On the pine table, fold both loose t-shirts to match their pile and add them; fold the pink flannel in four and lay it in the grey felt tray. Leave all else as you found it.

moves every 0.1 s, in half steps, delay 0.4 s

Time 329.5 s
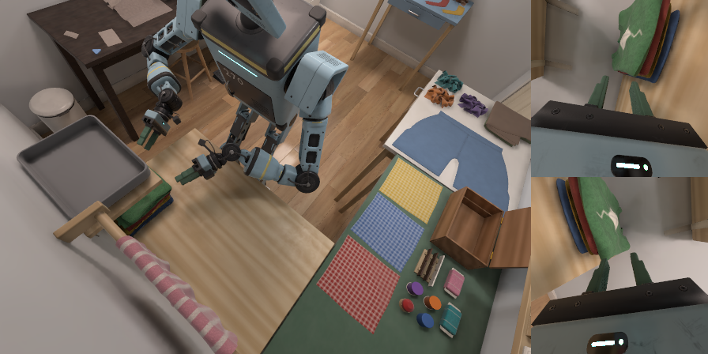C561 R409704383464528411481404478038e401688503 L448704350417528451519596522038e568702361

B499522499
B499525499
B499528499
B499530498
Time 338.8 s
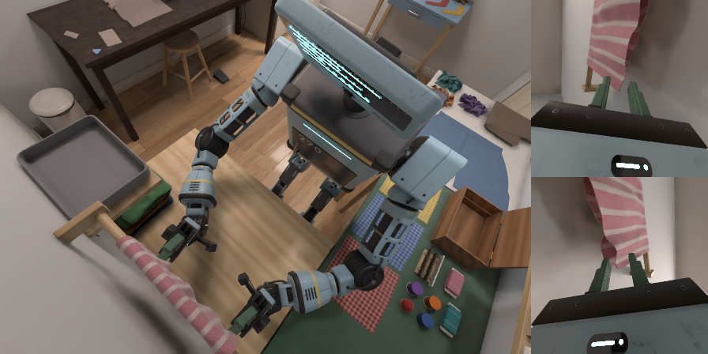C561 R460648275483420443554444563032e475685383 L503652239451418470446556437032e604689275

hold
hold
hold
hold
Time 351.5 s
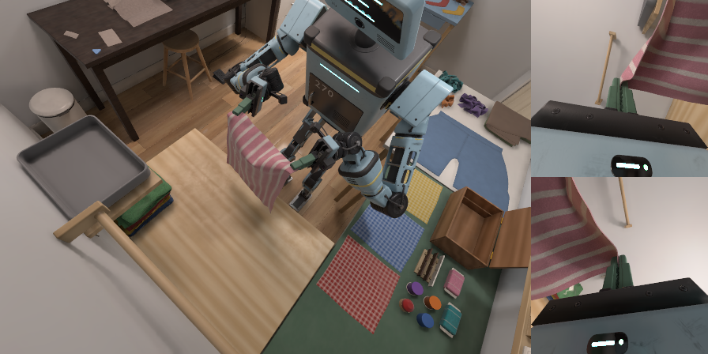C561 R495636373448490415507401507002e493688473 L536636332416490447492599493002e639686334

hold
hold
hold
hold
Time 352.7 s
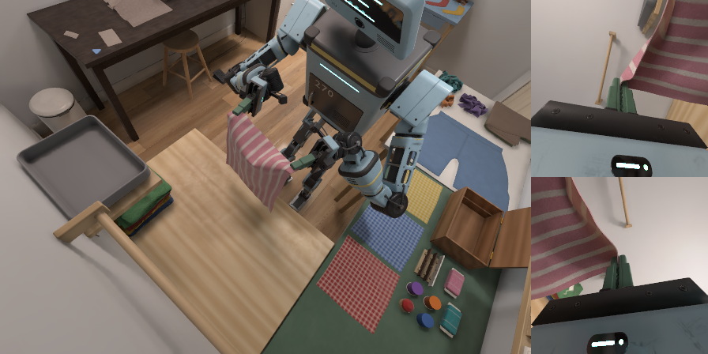C561 R495636373448490415507401507002e493688473 L536636332416490447492599493002e639686334

hold
hold
hold
hold
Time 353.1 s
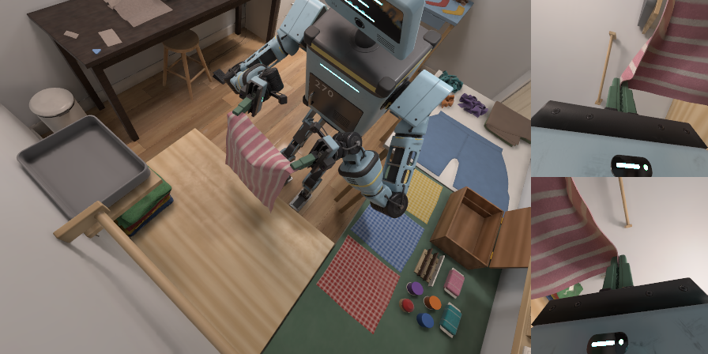C561 R495636373448490415507401507002e493688473 L536636332416490447492599493002e639686334

R504502502506498495500 L505502504506498495500
R506502505512498489500 L513502508512498489500
R509502508518498484500 L518502511518498484500
R512504506521496481500 L520504513521496481500
R513506508523494477500 L521506514523496477500
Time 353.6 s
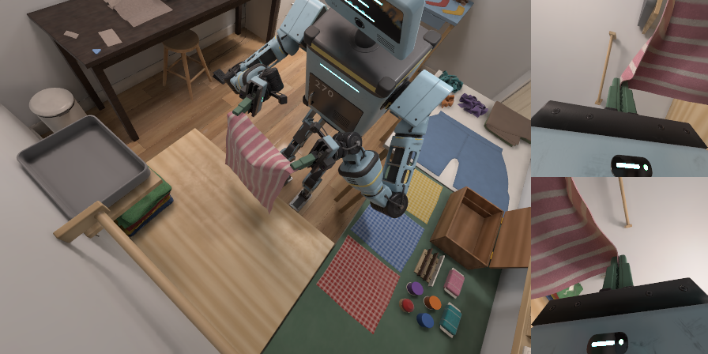C561 R495636373448491415507400507002e493688472 L536636332416490447493600493002e638686334

R514508509525494476500 L522506516525494476500
R516506511527494477500 L525506516526494475500
R516506511527496477500 L525508519526496475500
R515508513525496476500 L523506520525496476500
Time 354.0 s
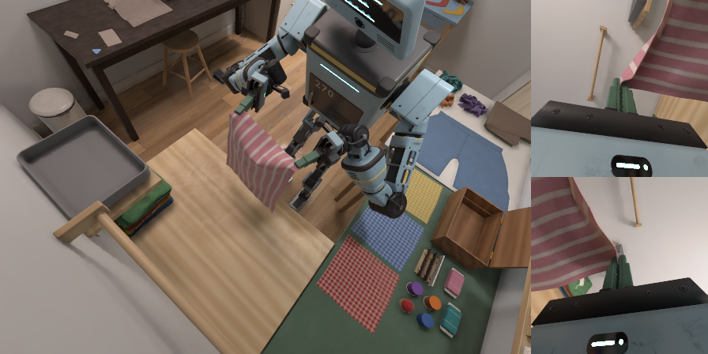C561 R497637374450508414495400493002e490683467 L540637335417507444505600507002e632682332

R515508513523496477500 L520506520523496477500e450470498
R514508515523496480500 L516506521521498479500e476444475
R515508516522498483500e490470477 L517508522523500480500e510412450
R517508519522500483500e483460488 L519508521523500480500e524404446
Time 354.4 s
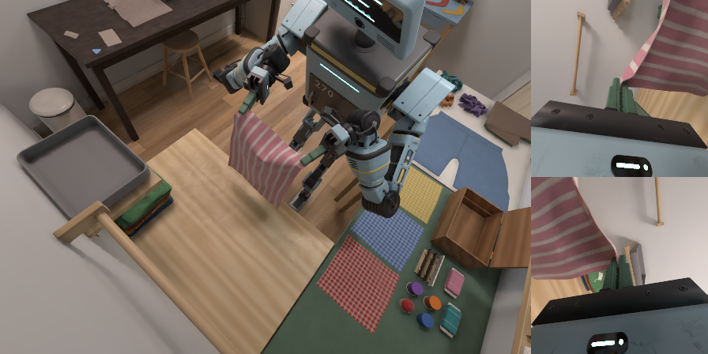C561 R500638377457533416478406474002e489677459 L546638339423532445521594526002e622677331

R517508522521500481500e480456493 L521510521523500480500e521416461
R517510522523500480500e479458496 L520510523523500480500e515434473
R519512521523500480500e475452504 L518510524524500482500e509448483
R519510521521500481500e471448512 L517508522522500483500e506460488
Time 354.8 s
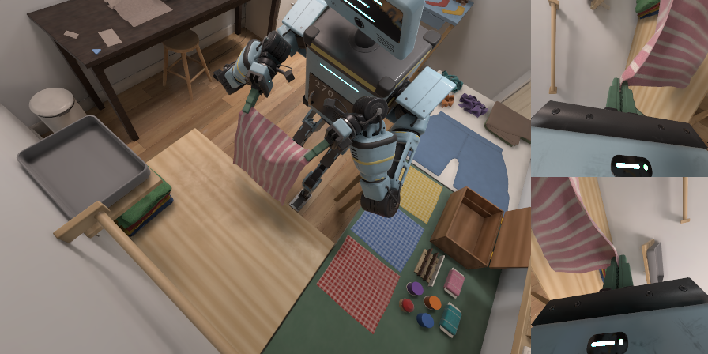C561 R504640380465552422466415459002e487671455 L549640343430552451534585541002e621661323

R517512522519500483500e477454515 L517512519519502483500e504470492
R516514521518500484500e481464512 L515514519518502484500e507474492
R515514516518500487500e487470510 L512514516518500487500e510474493
R512514513514500489500e492480509 L511514512514500489500e511482494
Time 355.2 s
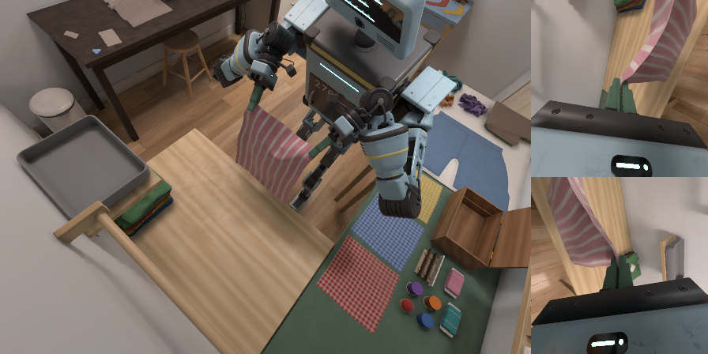C561 R508642385473568432456428446002e482660455 L554642348438568460544572554002e623649319

R510516510513500490500e494488509 L508516511513502490500e510488497
R506522508510500490500e495498514 L506522508510500490500e512496496
R504528505507500492500e493500518 L504526505507500492500e515498496
R502536503508500494500e491500524 L502534503506500495500e522500496
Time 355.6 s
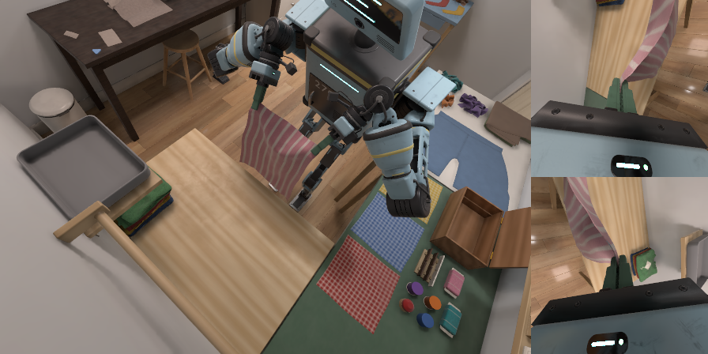C561 R511645389481579442448441438002e479654458 L557645352446579470551559563002e625644318

R502538503506498495500e491496527 L502540503506500495500e528498494
R502538503506498495500e489494531 L502540503506500495500e528492494
R502540503504500495500e490494530 L502538503506500495500e526494495
R501532502502500496500e493494523 L501532502505500496500e519500498
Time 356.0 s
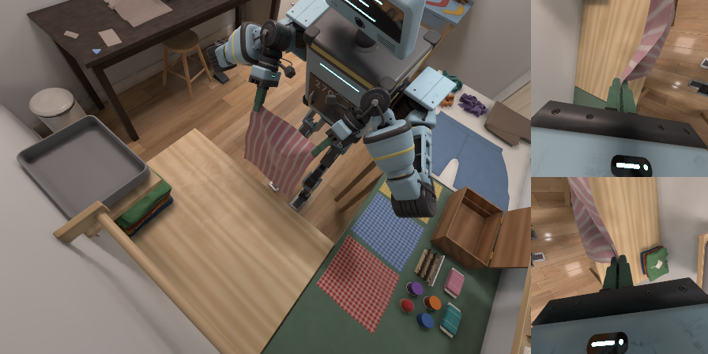C561 R512650391485584447445449434002e477653461 L558650353451584475555551566002e629644317

R501524502503500498500e495496516 L501524502
R500512500e498496507 L500514500
R500504500 L500504500
hold
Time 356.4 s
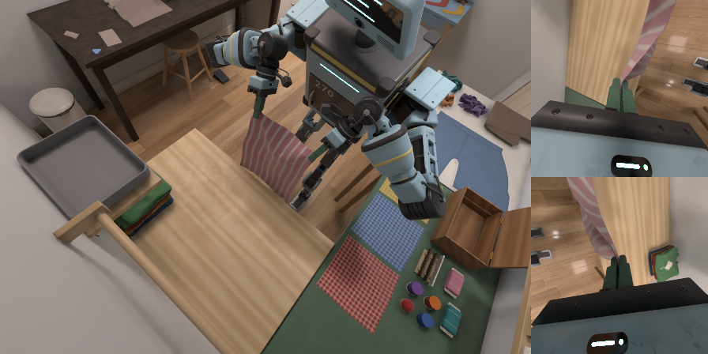C561 R513658391488586450444453432002e475652467 L558658354454586479556546568002e634643316

hold
hold
hold
hold
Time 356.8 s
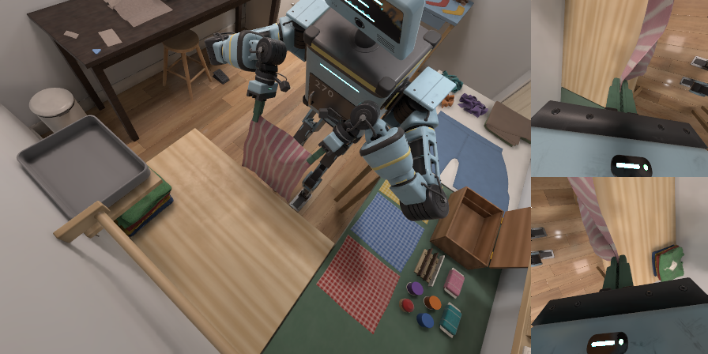C561 R513661391489587452443455431002e475652468 L558661354454587480556546569002e634644316

hold
hold
hold
hold
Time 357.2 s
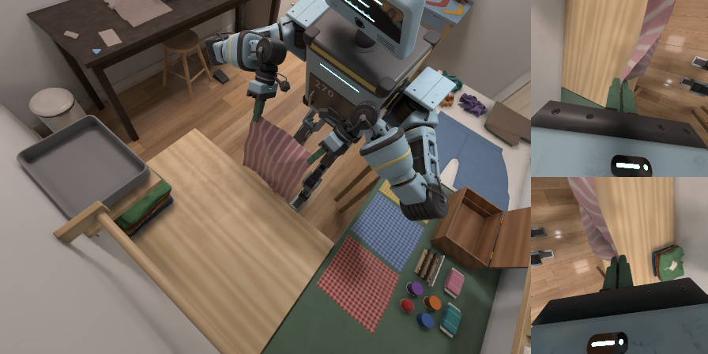C561 R513661391489587452443454431002e475652468 L558661354454587480556546569002e634644316

hold
hold
hold
hold
R499500498 L499502498502500499500
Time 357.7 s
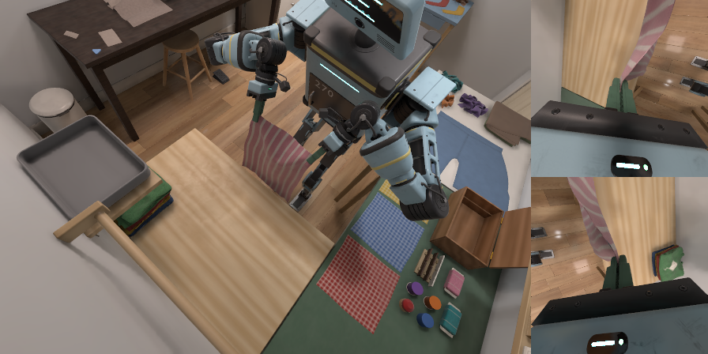C561 R513661391489587452443454431002e475652468 L558661354454587480556546569002e634644316

R491508492502500499500e496490508 L494508489
R481516482503500498500e494484512 L486516478503500498500
R473522475503500498500e496492508 L479524469503500498500
R467526467504500495500 L472526463503500498500
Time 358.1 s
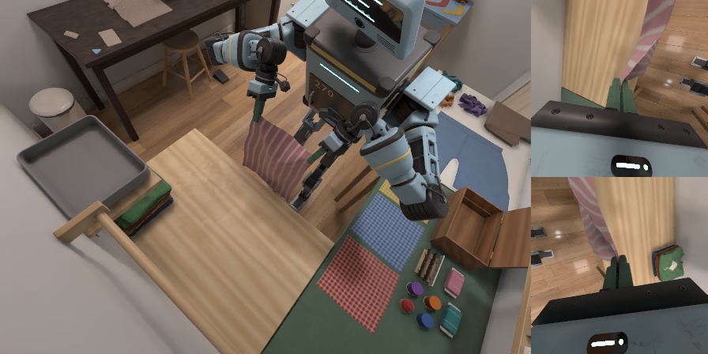C561 R513661391489587452443454431002e475652468 L558661354454587480557545569002e634644316

R462524456504500495500 L464524457505500496500
R456520448505500496500 L456520448505500496500
R452520444505500496500 L451520442505500496500
R451520442505500496500 L451522442505500496500
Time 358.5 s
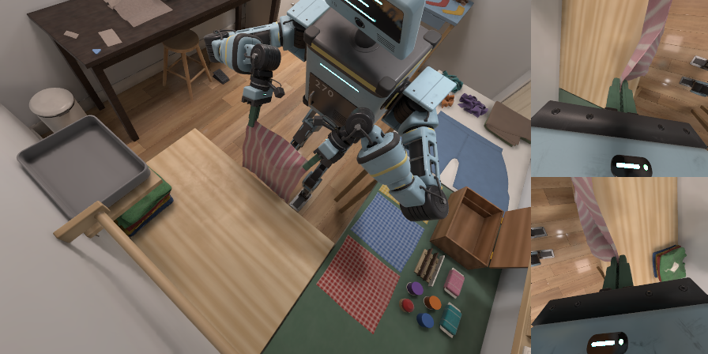C561 R507665386491588454442458430002e474651469 L554665348456588482558543570002e636647316

R454524447505500496500 L454526447506500495500
R459530453505500496500 L459530453506500495500
R464534457505500494500 L463534458505500496500
R466538458505502494500 L467538460505500496500
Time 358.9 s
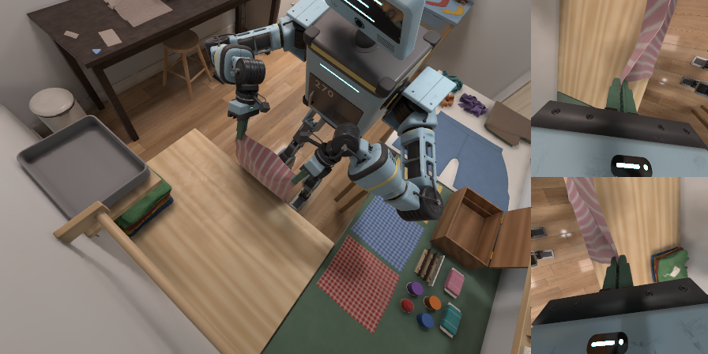C561 R498670374494590458441463428002e476652464 L544670336459590486559538571002e633649317

R467540460505502496500 L468542461506500495500
R468544461505500496500 L468544461505500496500
R467548463505500496500 L467550463505500496500
R465554461503500498500 L467556463504500495500
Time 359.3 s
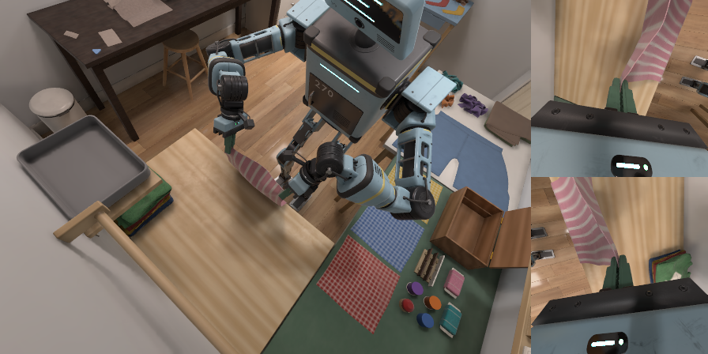C561 R490677364498592462439468427002e479653457 L536677326463592490560532573002e628651318

R468560461503500498500 L467560463503500498500
R471560465503500498500 L471560465503498498500
R475552471503500498500 L477552470
R480540477 L480540477502500499500
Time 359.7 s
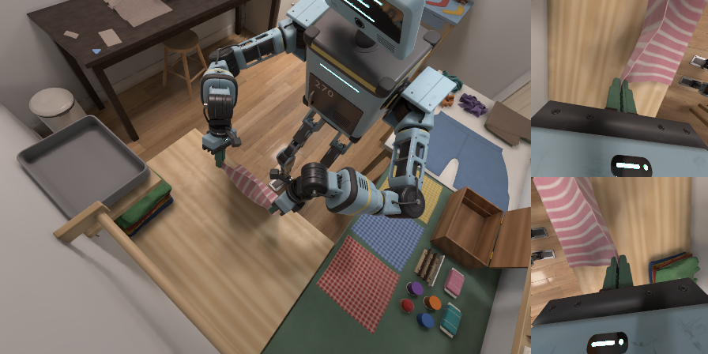C561 R482688356501594465439473426002e482655450 L529688317466594494562527574002e622654320

R490522487 L489520488
L498506497
hold
hold
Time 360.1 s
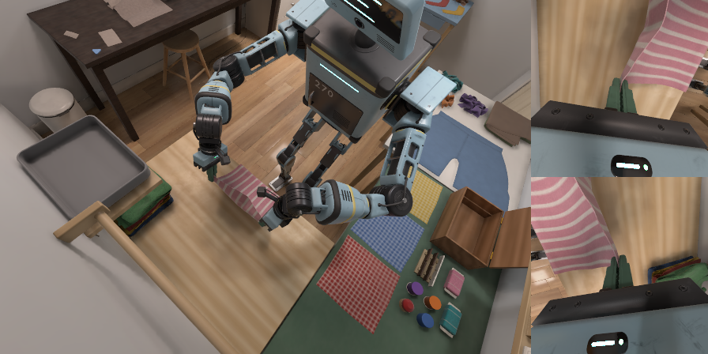C561 R477699349503595468439476425002e487657443 L524699311468595496562524575002e617658323

hold
hold
hold
hold
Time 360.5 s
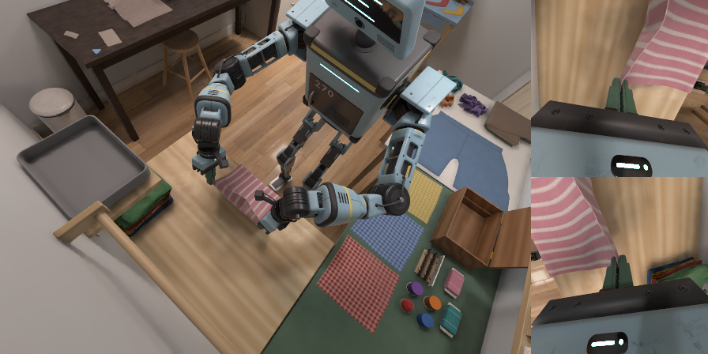C561 R477700349502594467439475425002e487657443 L523700310467594496562524575002e617658323

hold
R499500498 L499500498
R494504495 L494504495498500501500
R489506488498500501500 L488506491497500502500
R483508485495500504500 L483510488497500502500
R479510483494502505500 L479512483495500504500
R478514481495502504500 L478514481494500505500
R479514479495500504500 L477514480494500505500
R479512479495500506500 L480514480495500504500
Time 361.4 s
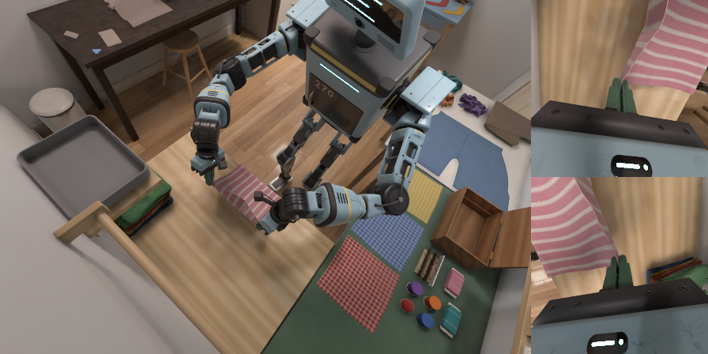C561 R475701347502594466439474425002e488657441 L522701309466594495562526574002e615658324

R479512483495500506500 L481512482495500504500e486494505
R482510486495500504500 L483508485495500504500
R487506490497500502500 L487506490495500504500
R494504495 L494506495
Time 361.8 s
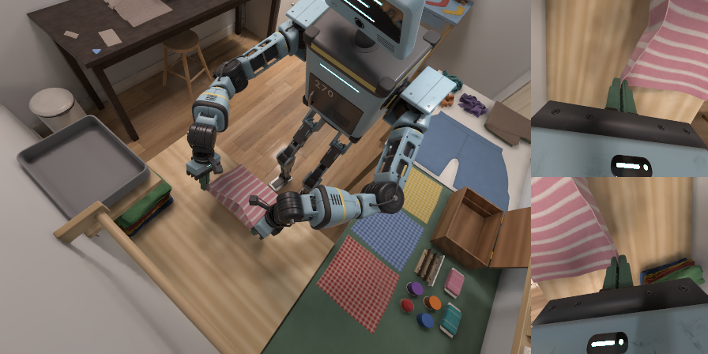C561 R471704343499593463439470427002e491657438 L517704305464593491561531573002e611659326

hold
hold
hold
R500500500
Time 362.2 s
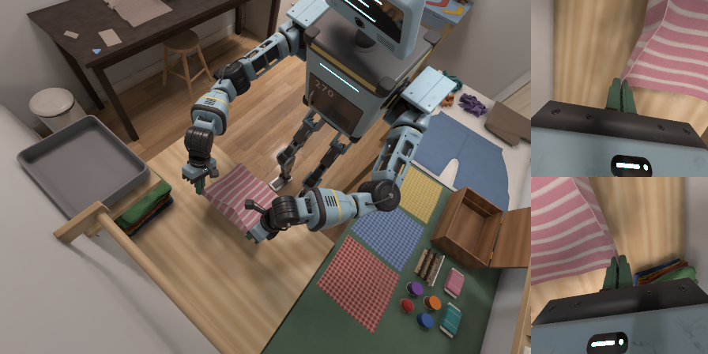C561 R467706340496592460440466427002e492657436 L514706302462592489560534572002e609658327

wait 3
R512488519497500502500 L512488519497500502500
R524478542494500505500 L524478542495500506500
R534478557490500507500 L535474556493500508500
R540482563490500507500 L540478560490500507500
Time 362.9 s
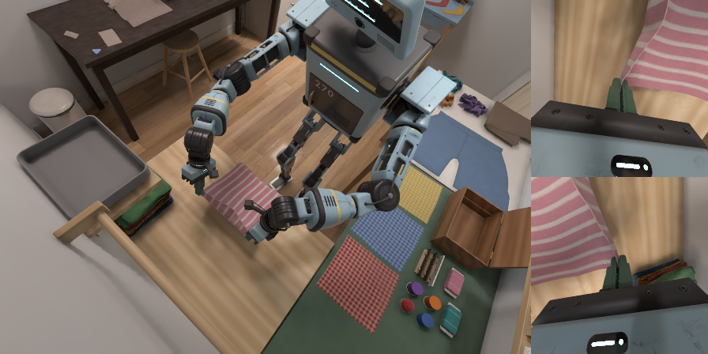C561 R467706340496592460440466427002e492657436 L514706302461592488560534572002e609658327

R542490558490500507500 L541490554490500507500
R542500551490500507500 L539500548490500507500
R541506547490498507500 L540506545492500509500
R540508545489498508500 L538508547490500510500
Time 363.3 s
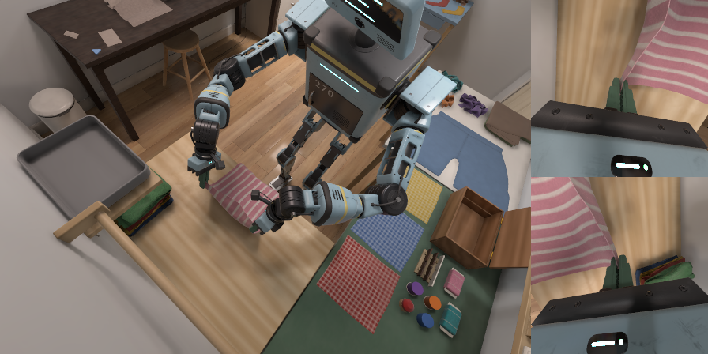C561 R473702349492589455442459430002e484662452 L519701311457589484558540570002e620660323

R541510547487500510500 L538510547487500510500
R542516548487500512500 L541514547486500511500
R544528554482500516500 L546528550481500515500
R548540556477500520500 L548540556477500520500e551538514
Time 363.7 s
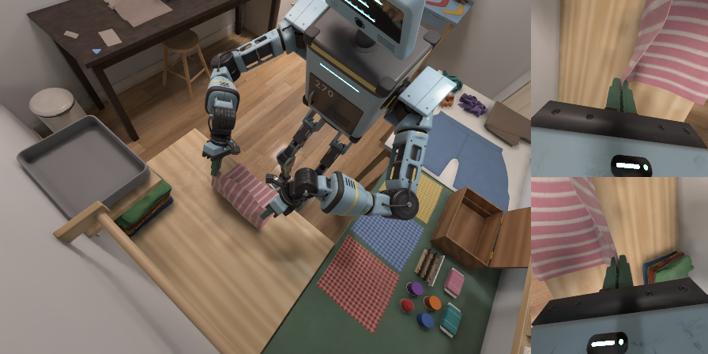C561 R481701360487585449445451433002e481667466 L528701322452585477555549567002e631664322

R548550556474500522500 L548550556474500522500
R544556552473500523500 L544556552473500523500
R538560544473500521500 L538562544473500523500
R532558536476500521500e542546561 L532560536474500522500
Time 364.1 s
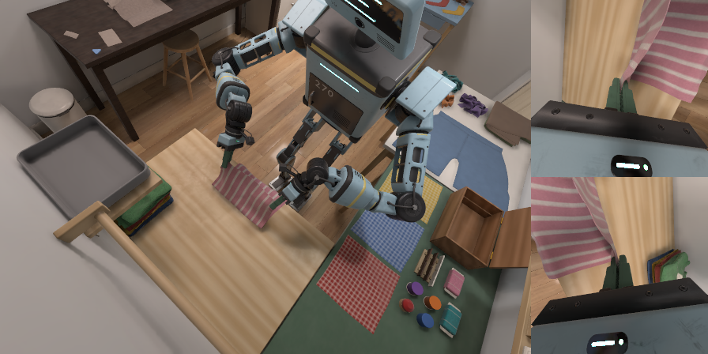C561 R490706371478576439450437440002e482675481 L537706333444576467550563560002e641671324

R525556529477500520500e543542550 L525556529476500518500
R518552524479500519500e544540542 L520552523479498516500
R513548518482500516500e541534531 L515546516484498515500
R508540511484500512500 L510542513485500514500
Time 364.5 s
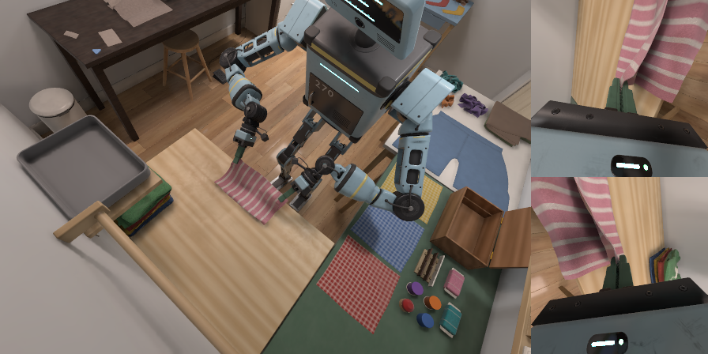C561 R499718382468558425462420454002e490686496 L546718343433558454538580546002e650683332

R505534506489502508500 L506534508487500510500
R504526505493502508500 L504528505490500507500
R502514503496500505500 L501514502
hold
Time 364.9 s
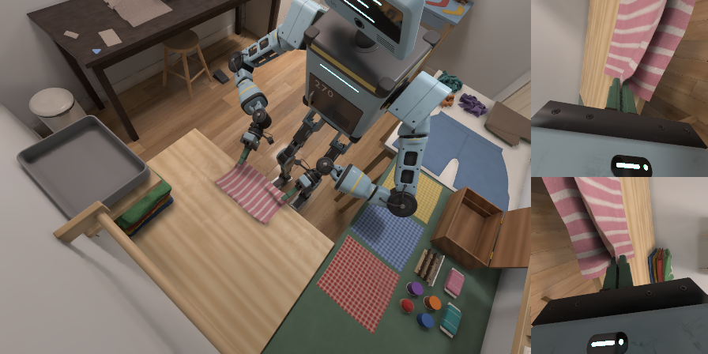C561 R503729387462543418472410466002e499693504 L550729348427543447528590534002e654691339

hold
L500502500
Le496496495
R499500498498500501510 L500500500500500500510
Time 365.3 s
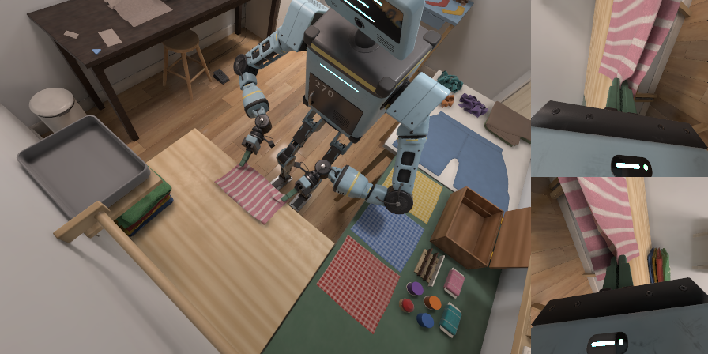C561 R504733388460537416476407471002e502695505 L550733349425536445523593529002e655693341

R499498498498500501507 L499498498500500500507
R499494498500500500511 L499496498502500499510
R499494498 L499498498
R498494497 L500500500
L500500500
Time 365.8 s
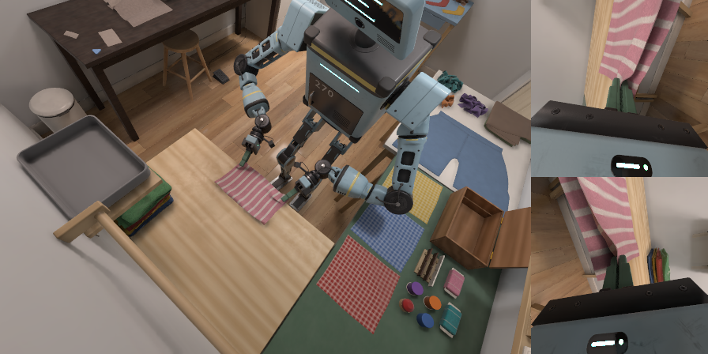C561 R504733387460536416477407471010e502695505 L550732349425535444523593528010e654692340

R498496501 L502500499
R503496508 L508498504
R507492515 L516494511500500500503
R511488524 L525490519
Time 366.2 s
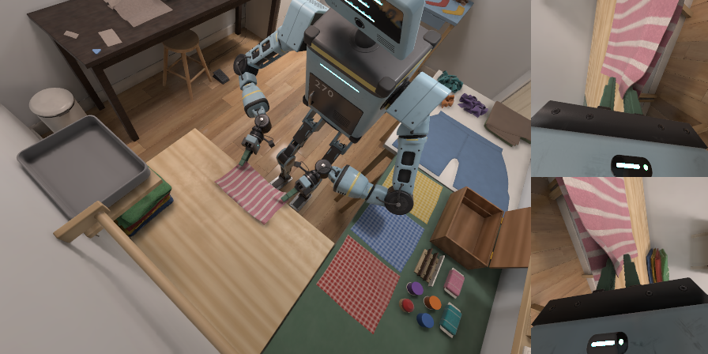C561 R504732387460536416476407471016e502695505 L550732349425536445524593529015e654692340

R514486532500500500503 L531488521
R517486532 L529486521
R516490528 L521484517
R514498522497500502500 L507480510503498500500
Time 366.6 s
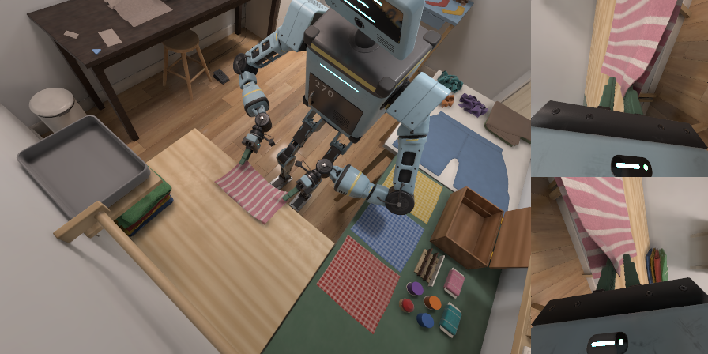C561 R504730389460536416476407471016e502694508 L552731350425537445524593529018e656692340

R512504519494502505505 L495476506507494500503e486500498
R511510517490502510500 L480470507516488501500e470508500
R509516516485502514503 L473466511523482500500e459516509
R510520513481502517500 L468466514527480499500e449522516
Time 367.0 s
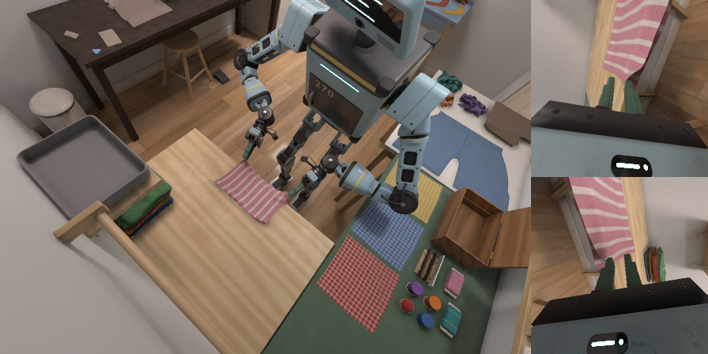C561 R508728396460536416477407471019e502693513 L558728355425537445524593530018e660692341

R507518510479502519503 L464468515528478501500e442522519
R506518508481504517500e526520495 L462476513530476500500
R504516505481504517500 L460482513530476500503
R504516502481502517500 L457490513530478500500
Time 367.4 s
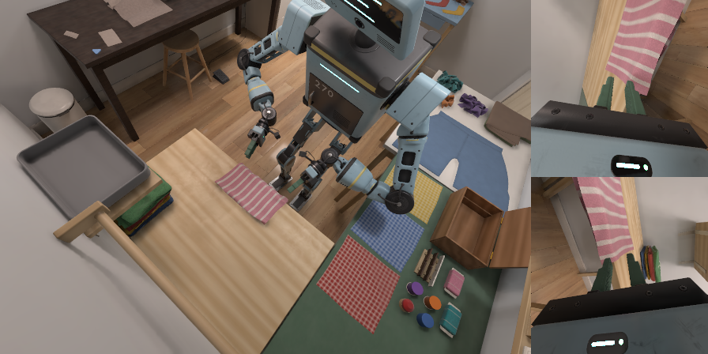C561 R510730399456525414484403480027e509696517 L554721356431544443520588544021e651694342

R501516502479502516500 L454494512531478501500
R500514500478502514500 L450496510531476501500
R499512498478502514503 L449500509530476500500
R499510498477504513500 L446500508530478500500
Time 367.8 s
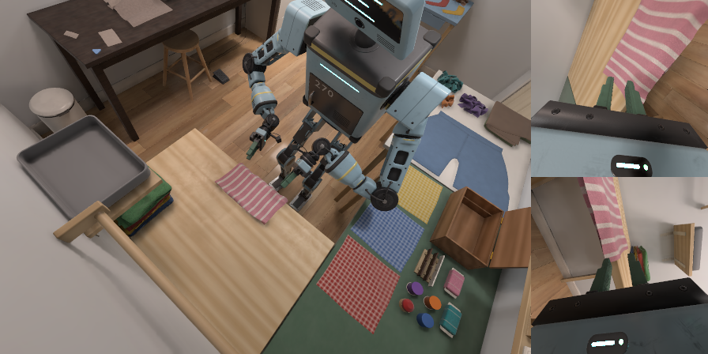C561 R511734401452506412496400495030e514700515 L545716359440556443510576564024e638699348

R499510498477504513500 L446500508530478500503
R500512497478502514500 L443500508528476501500
R498512497478502514500 L439500506530476503500
R498510497478504511500 L439500506531478501500
